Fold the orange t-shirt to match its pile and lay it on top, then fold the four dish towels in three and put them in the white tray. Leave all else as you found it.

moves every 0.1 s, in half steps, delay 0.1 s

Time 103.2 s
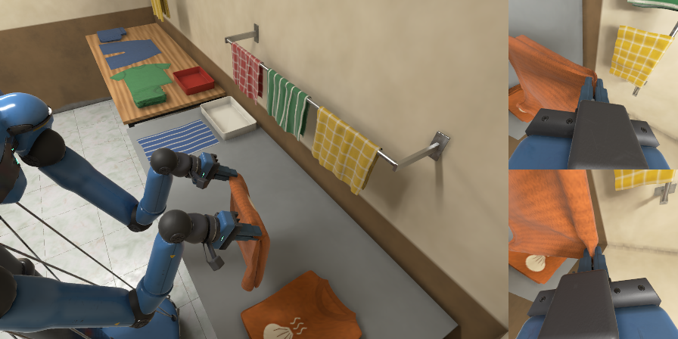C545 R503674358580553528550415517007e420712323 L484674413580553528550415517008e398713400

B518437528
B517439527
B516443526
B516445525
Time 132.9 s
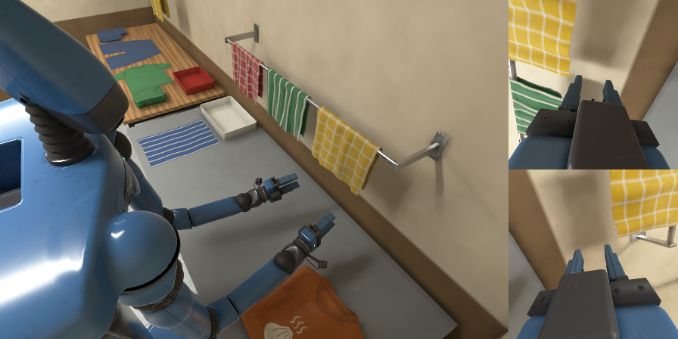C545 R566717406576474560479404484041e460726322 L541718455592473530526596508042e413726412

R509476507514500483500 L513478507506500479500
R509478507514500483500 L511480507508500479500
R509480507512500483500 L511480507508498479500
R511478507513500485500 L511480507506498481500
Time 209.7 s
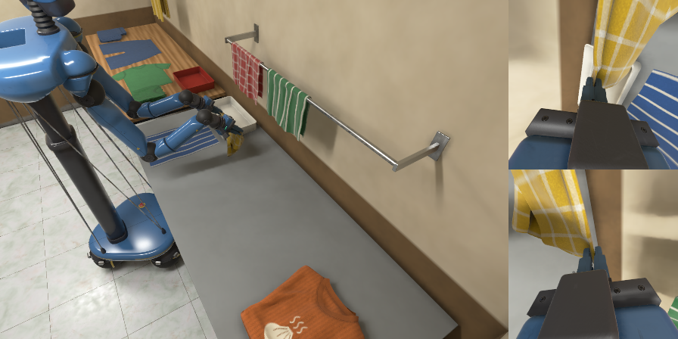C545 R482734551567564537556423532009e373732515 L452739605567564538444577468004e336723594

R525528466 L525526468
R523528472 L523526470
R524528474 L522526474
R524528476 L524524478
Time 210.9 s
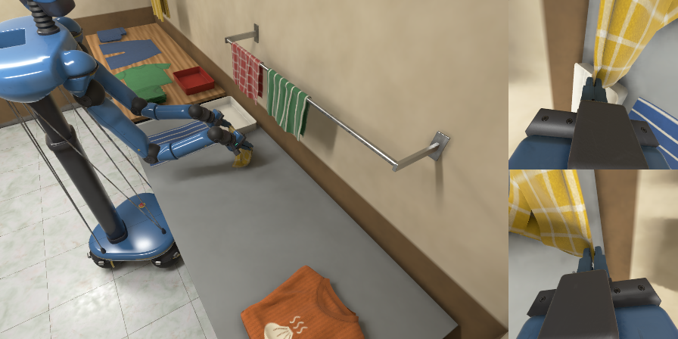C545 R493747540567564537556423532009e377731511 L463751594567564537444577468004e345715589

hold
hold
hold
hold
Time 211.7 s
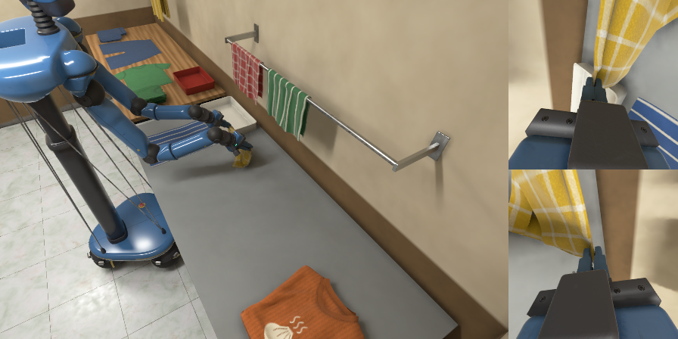C545 R492750540567564537556423532009e376731511 L462754594567564537444577468004e344716589

R487532491 L485530491
R485524489 L483524490
R481518488 L481516490498500502500
R477510486 L479510488
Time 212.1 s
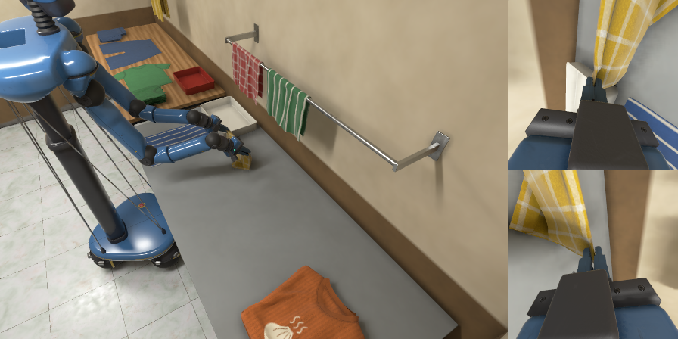C545 R489756537567564537556423532009e371733510 L458759592567565537444576468004e341719588

R475506486502500502500 L474506484
R472504485 L472504483
R468502483 L470504483
R466502481498500500500 L466502481
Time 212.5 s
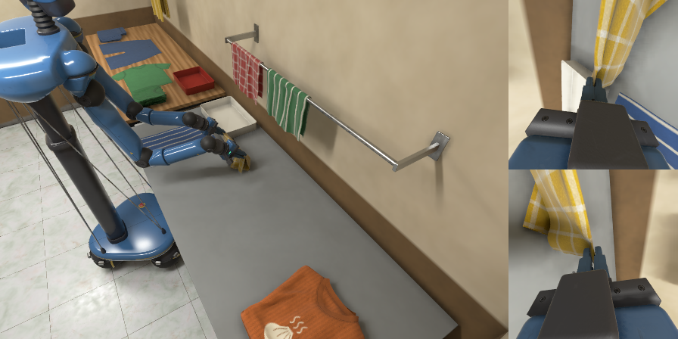C545 R482757534567564538556423531009e365736509 L452760588566565537444576468004e336722587

R464502479 L464502479500500502500
R464502479498500502500 L462502479
R462502477 L462502479
R460502478500500502500 L460502478498500502500
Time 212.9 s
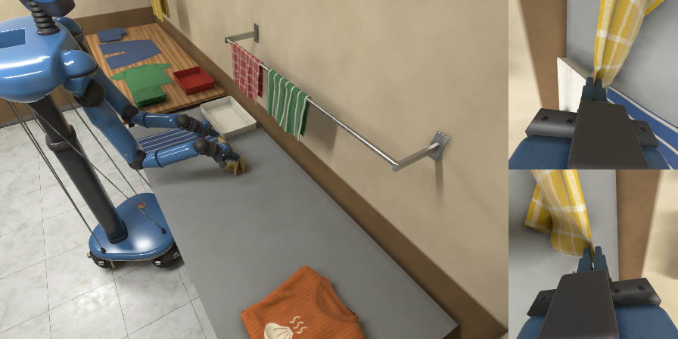C545 R474758529566566537557424532009e358738508 L444761583566566537443575468004e329727587

R462500477 L462500477
R462500477 L462500477
R462500479498500502500 L462500479500500502500
R466500481 L466500481
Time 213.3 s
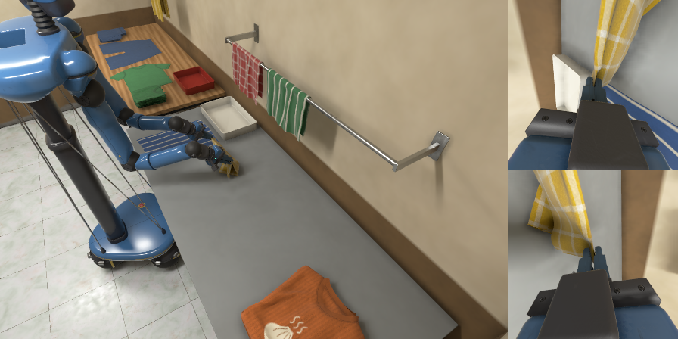C545 R465758524565566537558425532009e350739507 L435761578565567536442575467004e323730586

R472500483 L470502485
R483500490 L483500490
R496500496500500502500
R500500500
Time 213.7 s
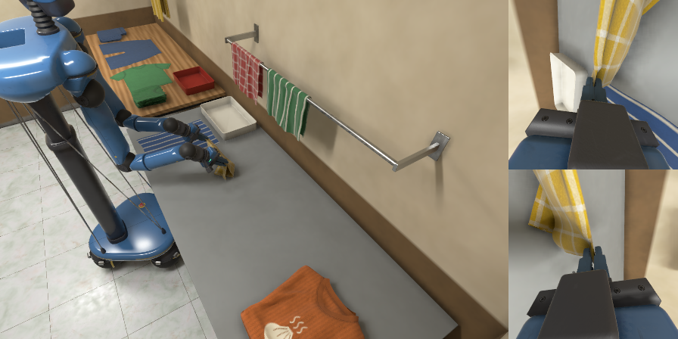C545 R461758522565567537558425532009e347739507 L431761576565567536442574467004e320731586

hold
hold
hold
hold
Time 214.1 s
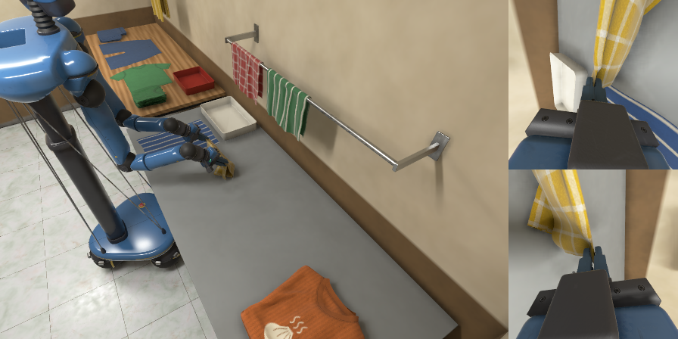C545 R462758522565567537559426532009e347739507 L431761576565567536442574467004e320731586

hold
hold
hold
R502476502500500498500 L502476502
R506448503 L504452504
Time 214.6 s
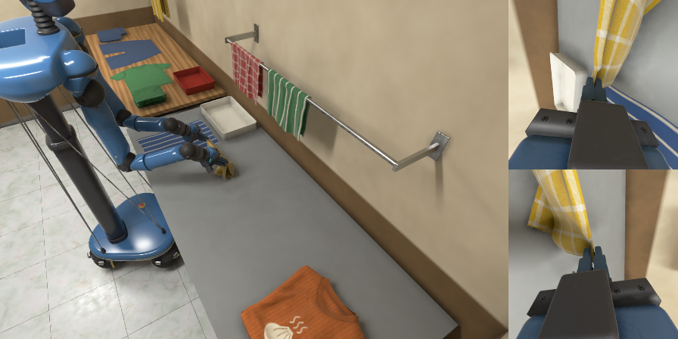C545 R462756522565566537558425532009e347739507 L431759576565567536442574467004e320731586

R509434505502500496500 L509438505502500498500
R511428509504498496500 L511432509504498496500
R515422511504498496500 L515424511503498494500
R519418510503500494500 L517422510503500494500
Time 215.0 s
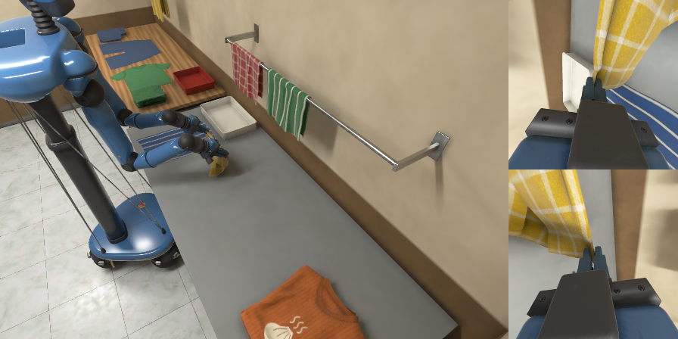C545 R464740524567564538556423531009e354738506 L434744578567564538444577468004e324729585

R521416512503500494500 L519422512503500494500
R521414514503500494500 L521420514503500494500
R524416516503500494500 L526422516503500494500
R528420517503500494500 L528424517505500493500
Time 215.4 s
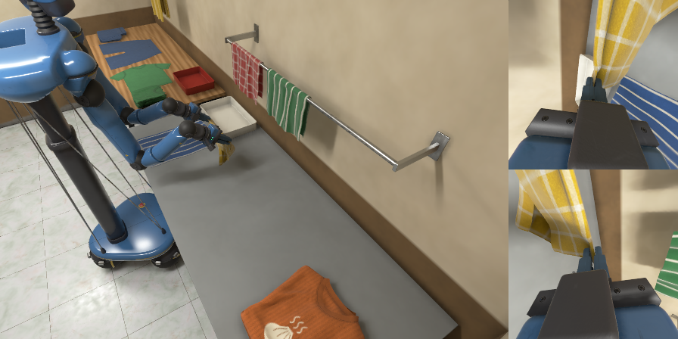C545 R469721527570559540552420529009e365735506 L439727581570560539448580470004e330725584

R530424517503500492500 L530428517505500493500
R530432517503500492500 L528434517503500492500
R526440518503500494500 L526442518503498494500
R522448516503500494500 L524452516503498494500
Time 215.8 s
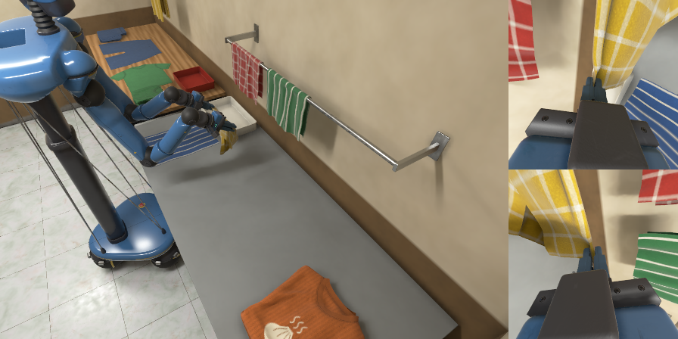C545 R476706531573554541547416527009e377731507 L445712585573555541452583473004e338720583

R513470509 L513472509
R504490502
hold
hold
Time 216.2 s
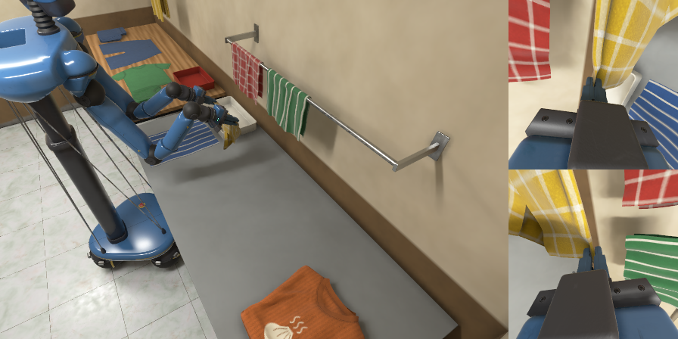C545 R478702532574553542546415526009e380729508 L447708586573554542454584473004e339719583

L500500500
hold
hold
hold
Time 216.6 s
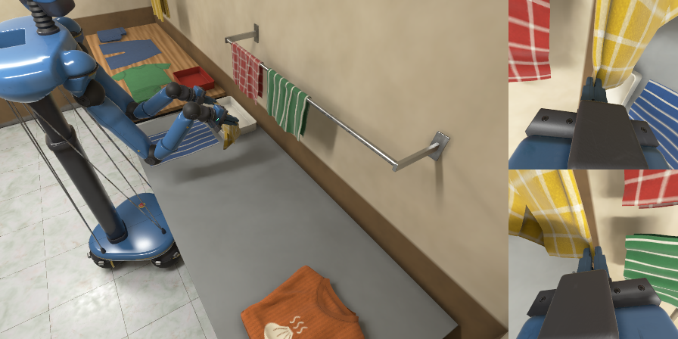C545 R477702532574553542546415526009e380729508 L447709586573554542454584473004e339719583

hold
hold
hold
hold
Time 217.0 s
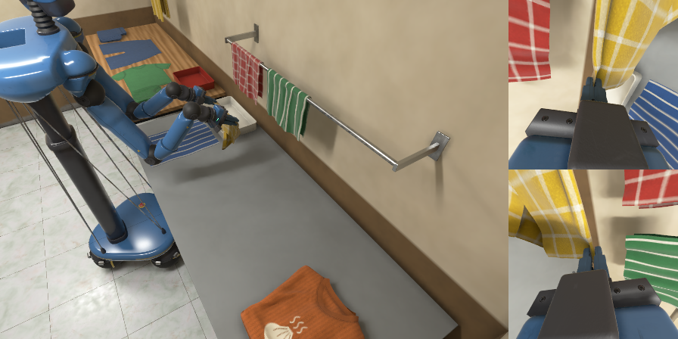C545 R477702532574553542546415526009e380729508 L447709586574554542454584473004e339719583

hold
hold
hold
hold
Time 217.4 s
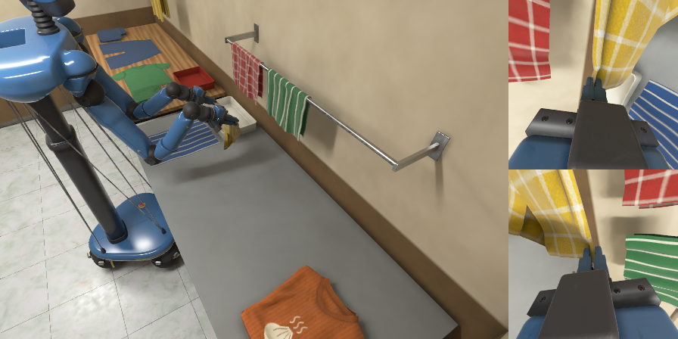C545 R477702532574553542546415526009e380729508 L447709586573554542454584473004e339719583

hold
hold
hold
hold
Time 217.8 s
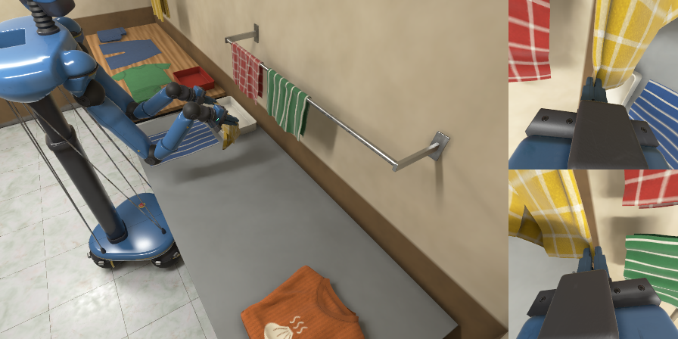C545 R477702532574553542546415526009e380729508 L447709586573554542454584473004e339719583

hold
hold
hold
hold
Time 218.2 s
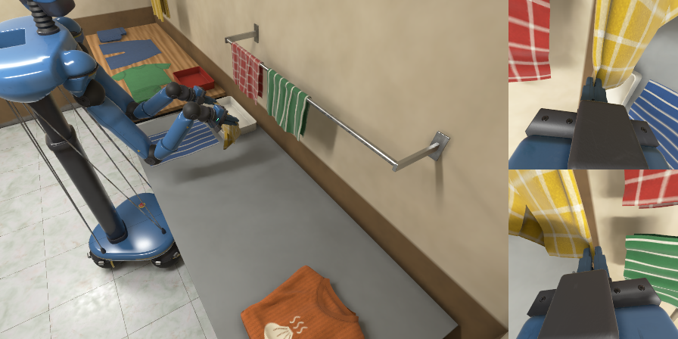C545 R477702532574553542546415526009e380729508 L447709586573554542454584473004e339719583

hold
hold
hold
R500502500 L498502500
R500514500e500514500 L498512500e500514500
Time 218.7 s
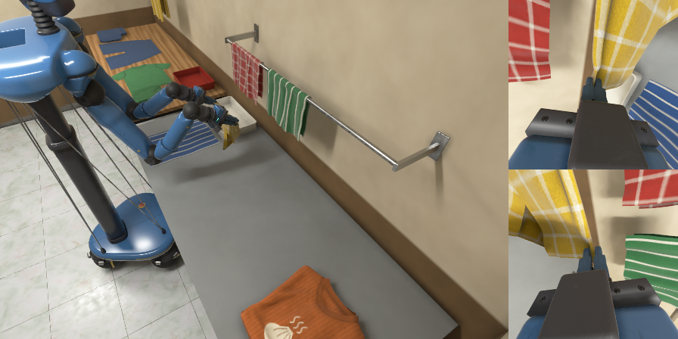C545 R477702532574553542546415526009e380729508 L447709586574554542454584473004e339719583

R500530500e500532500 L500530500e500532500
R500544500e498542500 L500544500e498542500
R500550500e494544499 L500548500e496544502
R500546500e496542500 L500544500e498542500
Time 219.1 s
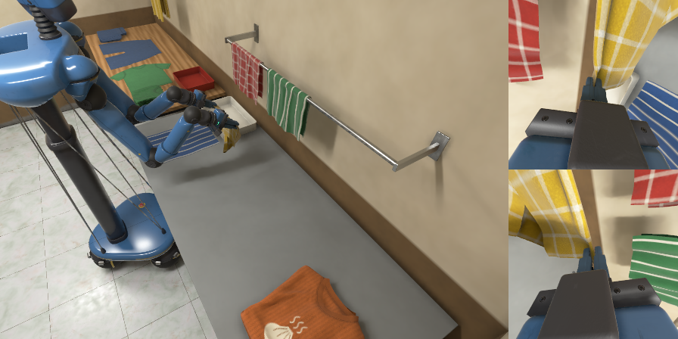C545 R478710532574553542546415526009e379738508 L447716586573554542454584473004e339727583

R498538500e500540500 L500540500e500540500
R498528498e506536499 L500530500e502538500
R500516500e510526499 L500516500e504526500
R500504500
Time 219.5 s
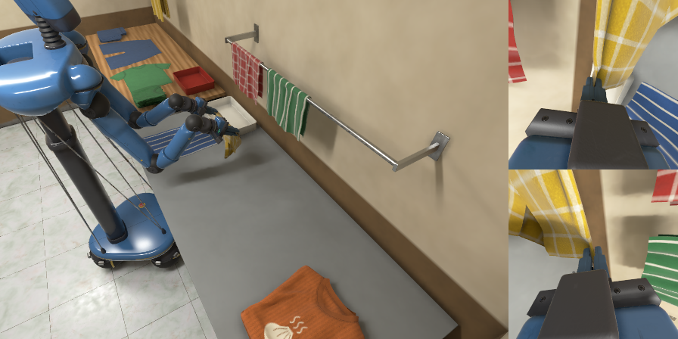C545 R477718532574553542546415526009e379746507 L447725586574554542454584473004e339735583

hold
hold
hold
hold
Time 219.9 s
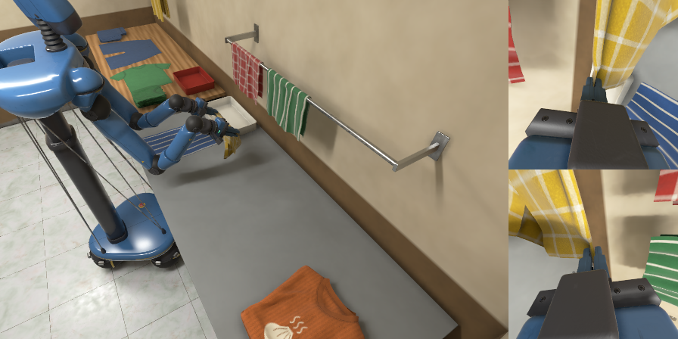C545 R477718532574553542546415526009e380746507 L447725586574554542454584473004e340735583

hold
hold
hold
hold
hold
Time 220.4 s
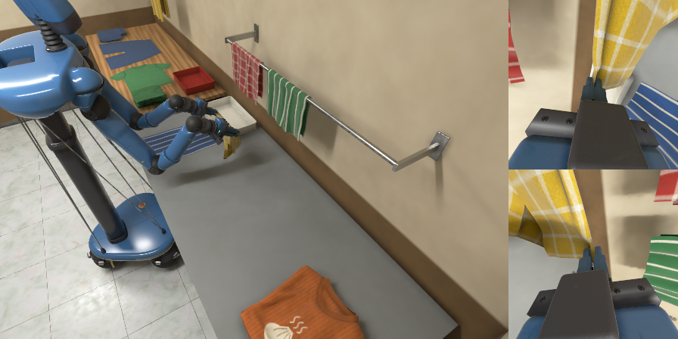C545 R477718532574553542546415526009e380746508 L447725586573554542454584473004e339735583

hold
hold
R479506486496500504500 L477506488498500504500
R457516474495500511500 L455514474495500511500
R447520467493500513500 L447518467493500513500
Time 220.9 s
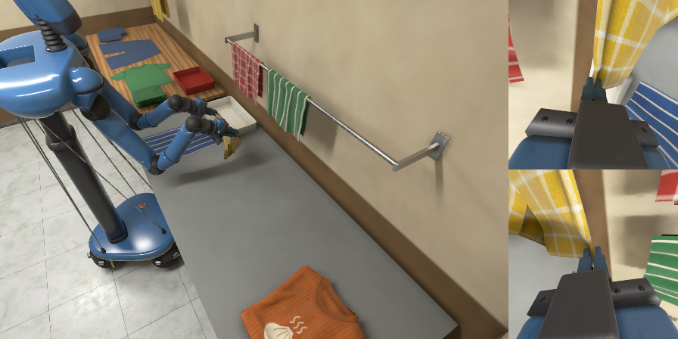C545 R474720530573555541548417528009e377747507 L444726584572556541451583472004e337736582

R444520465491500515500 L445520467493500515500
R447526467491500515500 L445524467491500515500
R451530468491498515500 L449526469491500515500
R451532470492498517500 L451530470492500517500
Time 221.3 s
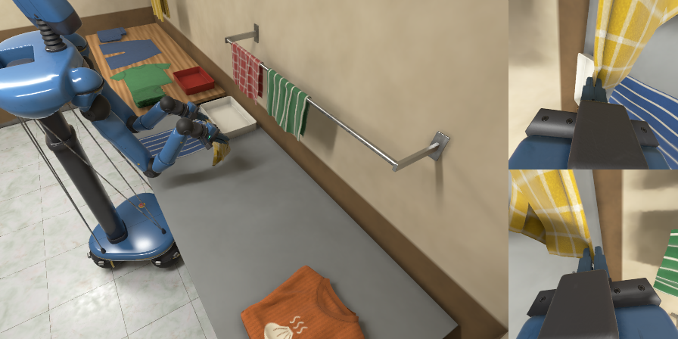C545 R462725523566565537556424532009e372749504 L432731576566566537443575468004e333739580

R453534470492500517500 L453532472492500517500
R455538470490500517500 L455534472491500515500
R459540474490500517500 L460536476491500515500
R470542483492500517500 L470538483492500517500
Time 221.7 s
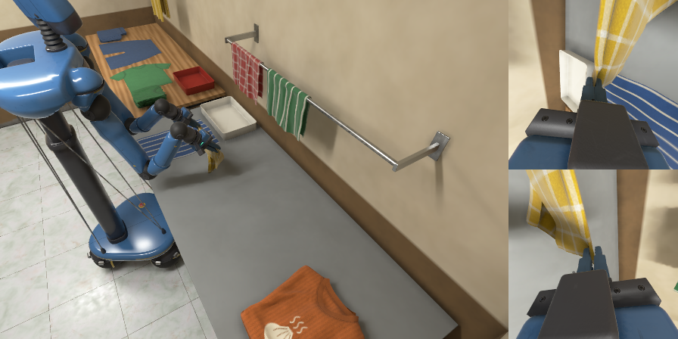C545 R452733516557575533565434537009e368751503 L421738570557575532434566463003e329741580

R483548490491500515500 L481542490492500517500
R500554500489500515500 L500546500490500517500
R515560509490502517500 L515548509490500517500
R526560516492500517500 L526548516491500515500
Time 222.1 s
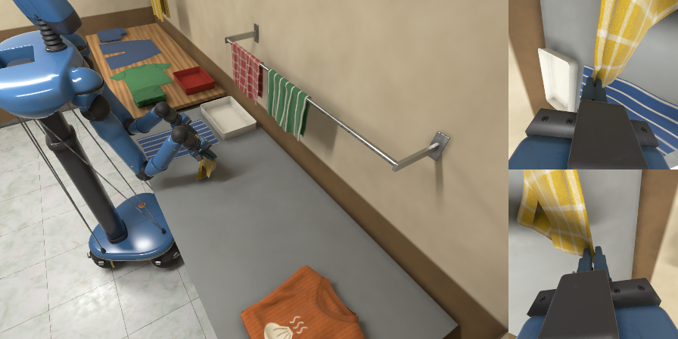C545 R450744515547584527573445541009e366751505 L419748569547584526427554459003e330741581

R530558519491500515500 L530546519491500515500
R534552521489500515500 L534540523492500517500
R538544525491500515500 L538536525491500515500
R541542526491500515500 L540536524491500515500
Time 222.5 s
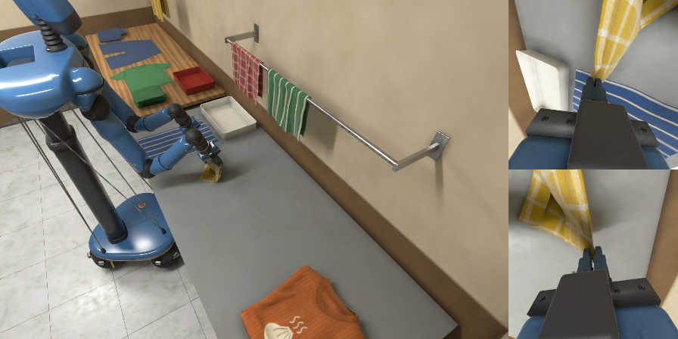C545 R457757519536591521579458545009e371749508 L426758573536591521421542456003e337737584

R538542525491500515500 L538538525491500515500
R532544521493500513500 L534542521491500513500
R528548517493500511500 L528548517493500511500
R523552514493502509500 L522552516495500509500
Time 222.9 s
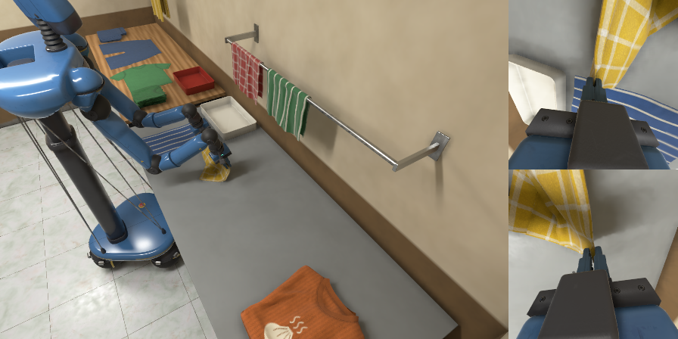C545 R465768524526595515583470547009e379746511 L435768578526595515417530453003e345732587

R521554512495502509500 L519554514495500509500
R517554510497500508500 L517554512495500509500
R515548509497500506500 L515548509495502507500
R507528505496500504500 L509530505
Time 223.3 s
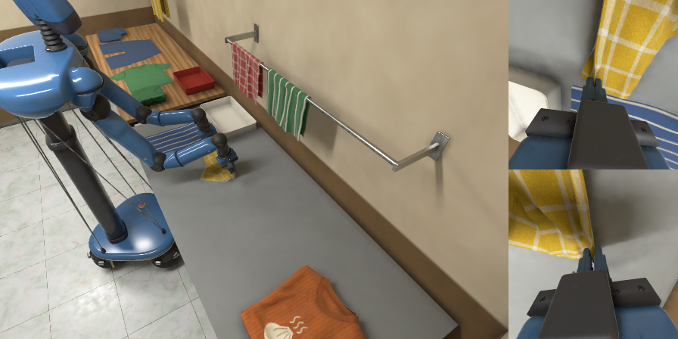C545 R470780527519598511585478548009e382744512 L439780581519598511415522452003e350727589

R502508502 L502508502
L498498498500500500500
hold
hold
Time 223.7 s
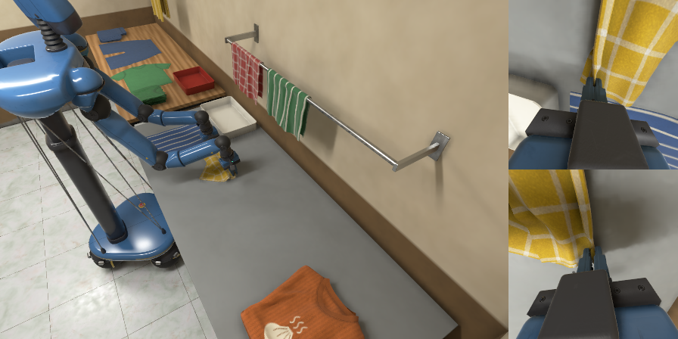C545 R470782527518598510585480548009e383744513 L440782581518598510414521453003e350727590

hold
L500500502500500500528
R498498500
R498498500 L498500500
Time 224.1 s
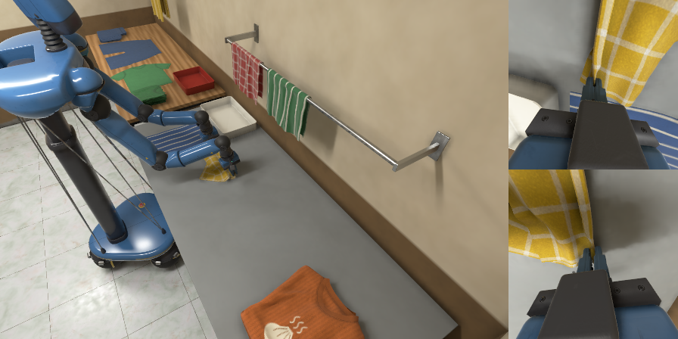C545 R470782527518598510585480548009e383744513 L440782581518598510414521453004e350727590

hold
hold
hold
hold
hold
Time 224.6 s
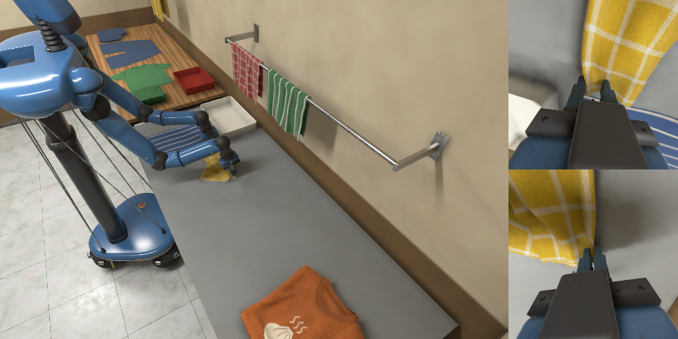C545 R470782527518598510585480548009e383744513 L440782581518598510414521453031e350727590

L504488500500500500518
L508478499
L512478497502498498500
L513482493
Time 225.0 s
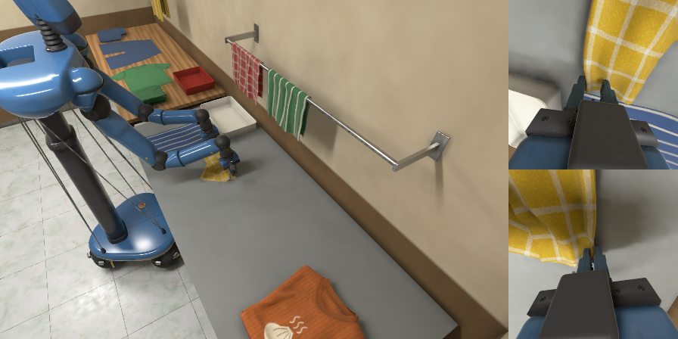C545 R470782527518598510585480548009e383744513 L441779581519598511415522452042e352725589

L520488480502500498500
L525494468
L527498463500500498500
L525502464
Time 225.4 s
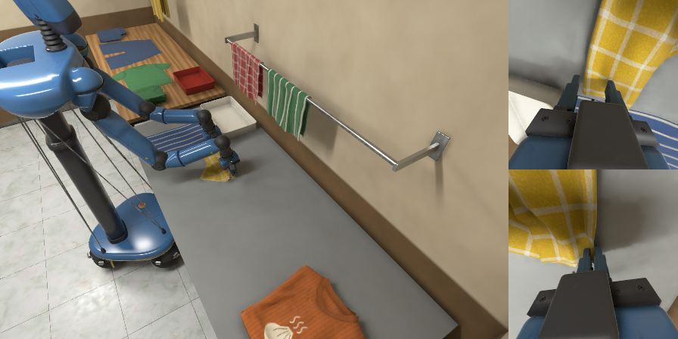C545 R470782527518598510585480548009e383744513 L446777575520597511415523452049e357718586

L517508472502500498500
L510514481
L507520489
L504520496
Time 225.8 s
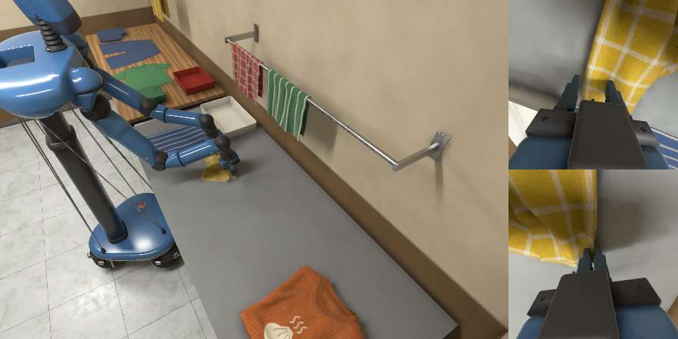C545 R470782527518598510585480548009e383744513 L449781570521597512415524453049e361711582

L502512498
hold
hold
hold
L500502500500500500460
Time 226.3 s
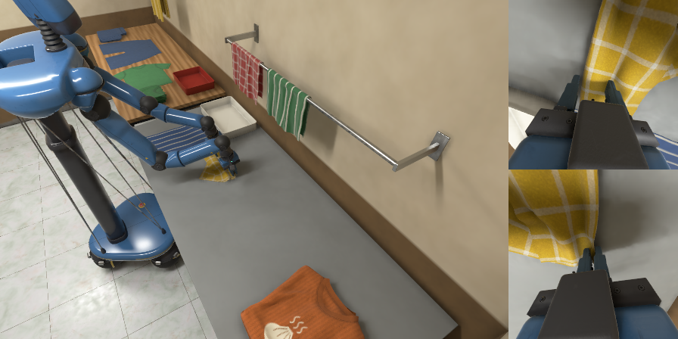C545 R470782527518598510585480548009e383744513 L450782570521597512415524453049e361710582

L500502500500500500460
L500500500500500500460
hold
hold
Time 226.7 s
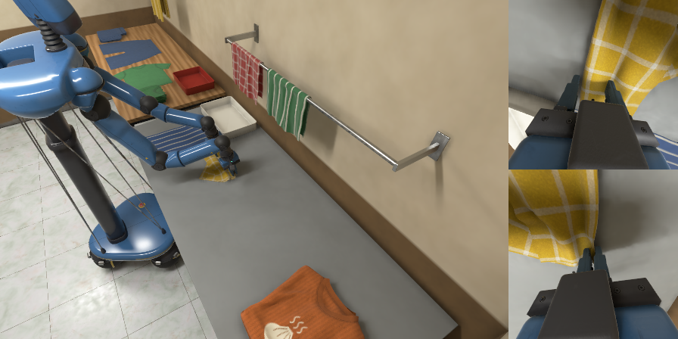C545 R470782527518598510585480548009e383744513 L450782570521597512415524453038e361709582

L500500500500500500461
hold
hold
hold
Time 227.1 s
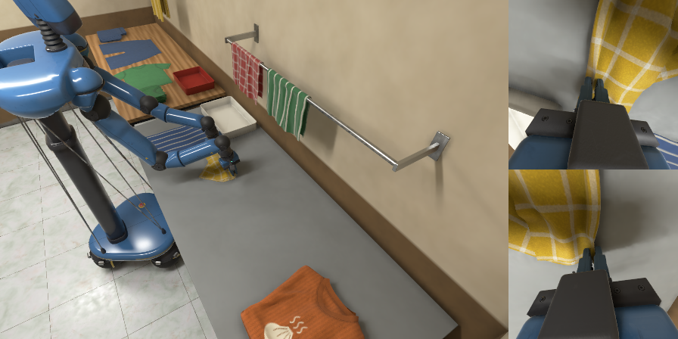C545 R470782527518598510585480548009e383744513 L450783570521597512415524452009e362709582

hold
hold
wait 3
L500502500
hold
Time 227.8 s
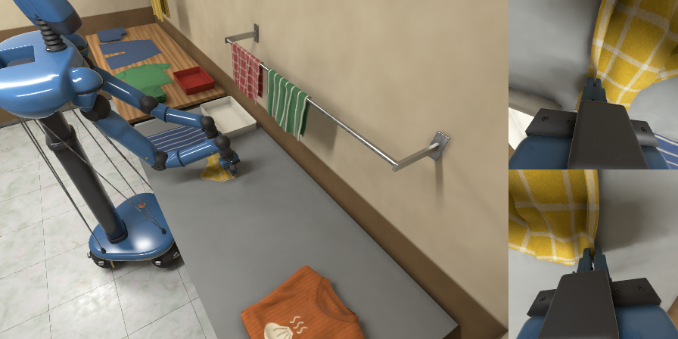C545 R470782527518598510585480548009e383744513 L450783570521597512415524453002e362709582

L498502500
hold
hold
hold
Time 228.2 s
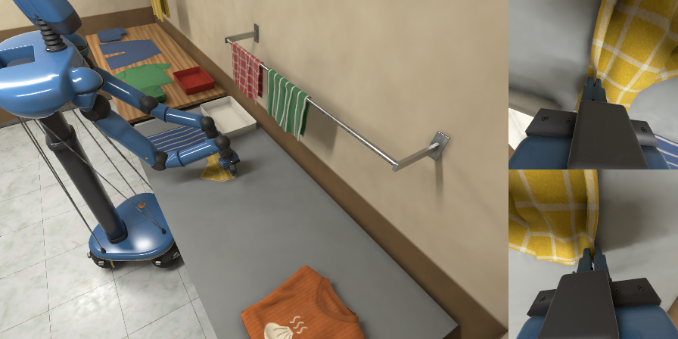C545 R470782527518598510585480548009e383744513 L450783570521597512415524453002e362709582

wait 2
R498480500503500494500 L498480498501500494500
R498460498505498489500 L496460496503498490500
R496448498507498487500 L490446497507498487500
R494444499509498485500 L490438497509498485500
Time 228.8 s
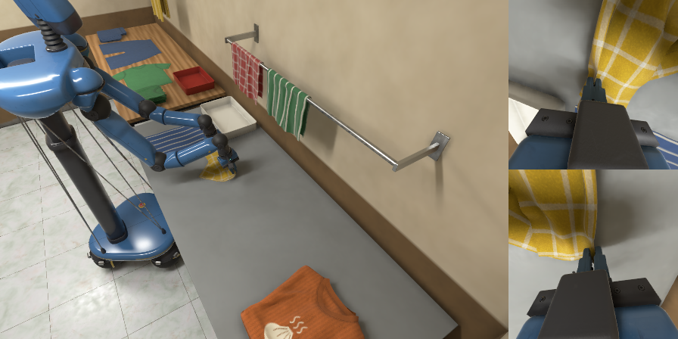C545 R470775527524596514583472548009e381745512 L449775570527595515418531453002e356718582

R494440499509498485500 L490436497509498485500
R496436500508500483500 L492432499509500485500
R496434500510500483500 L494428499510500483500
R496430500510498481500 L492424499510498481500
